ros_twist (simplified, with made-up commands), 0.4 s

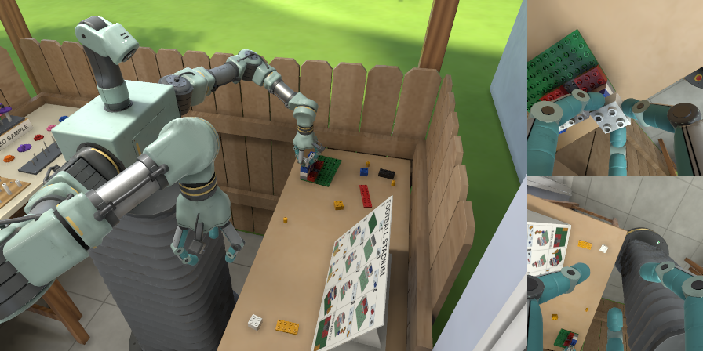R 382 -269 481, 0 0 -100, -98 17 0, 60, tips 0 -38 146, 33 19 147, -33 19 146. L 392 497 117, 0 3 -100, -12 -99 -3, 25, tips 0 16 143, 21 -9 145, -21 -8 145. Base. Camera 633 -645 1014, -27 72 -64, 95 31 -5

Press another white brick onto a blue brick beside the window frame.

right_twist: {linear: {x: 0.001, y: 0.002, z: 0.000}, angular: {x: 0.00, y: 0.00, z: 0.00}}
right_gripper: {position: 0.060}
right_thumb: {thumb_x: 0.000, thumb_y: 0.000, thumb_z: 0.000}
right_index: {index_x: 0.000, index_y: 0.000, index_z: 0.000}
right_middle: {middle_x: 0.000, middle_y: 0.000, middle_z: 0.000}
left_twist: {linear: {x: -0.006, y: 0.031, z: -0.017}, angular: {x: 0.01, y: -0.01, z: -0.01}}
left_gripper: {position: 0.010}
left_thumb: {thumb_x: 0.000, thumb_y: 0.003, thumb_z: 0.002}
left_index: {index_x: 0.000, index_y: 0.000, index_z: 0.000}
left_middle: {middle_x: 0.000, middle_y: 0.000, middle_z: 0.000}
cmd_vel: {linear: {x: 0.000, y: 0.000}, angular: {z: 0.000}}
